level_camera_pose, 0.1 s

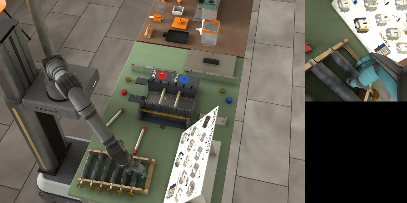R -120 1429 776, -21 98 4, 96 21 -19, 32, tips 13 17 104, 17 61 105, 4 62 105. Base. Camera 1458, -2 77 64, 100 3 0
R470857444479598504596521481032t500500500i500500500m500500500 B500500500

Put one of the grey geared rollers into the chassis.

R470857444479598504596521481024t500505500i500495500m500495500
